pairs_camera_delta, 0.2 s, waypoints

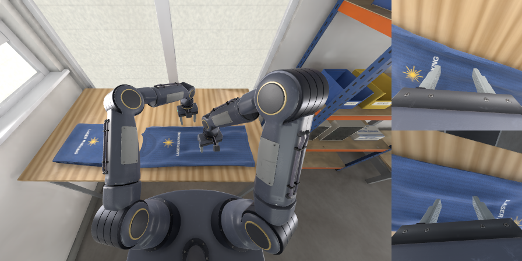R 68 94 731, 0 60 80, -96 24 -18, 67. L -47 -57 839, 0 60 80, 97 -20 15, 68. Base. Head 0 54. Camera 754, 0 -58 -81

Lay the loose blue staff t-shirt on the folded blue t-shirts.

R: position x=-28 y=+17 z=-6 rotation rx=+0.4 ry=+4.1 rz=+5.7 grip=+3 | L: position x=+25 y=+6 z=+6 rotation rx=+0.9 ry=+4.5 rz=+5.4 | base forward=-1 left=+0 turn_left=+0.0 | head pan=-0.1 tilt=+0.0
